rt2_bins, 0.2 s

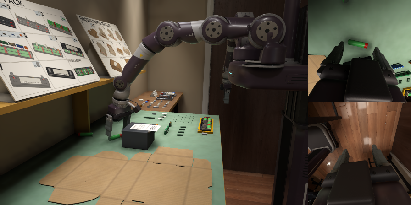R 115 -643 54, 0 -1 -100, 2 -100 1, 72. L 616 108 42, 17 -9 -98, -45 -89 1, 90. Base. Camera 226 1053 384, 23 -95 -21, -97 -23 1

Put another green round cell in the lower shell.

0 128 128 128 128 128 128 60 129 129 127 127 128 129 12 128 128 128
